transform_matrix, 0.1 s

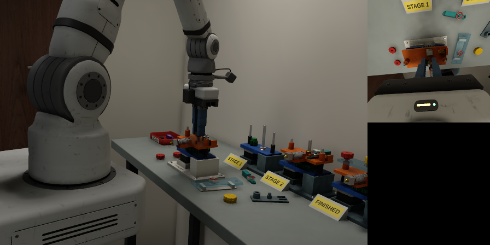R 469 102 118, 1 -1 -100, -23 -97 0, 14. Base. Camera -233 -660 349, 63 75 -20, 77 -64 5
matrix: 0.974 -0.226 0.009 0.469 -0.226 -0.974 -0.006 0.102 0.010 0.004 -1.000 0.118; gripper: 0.014
base: 0.000 0.000 0.000

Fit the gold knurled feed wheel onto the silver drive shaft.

matrix: 0.974 -0.226 0.009 0.469 -0.226 -0.974 -0.006 0.102 0.010 0.004 -1.000 0.112; gripper: 0.000
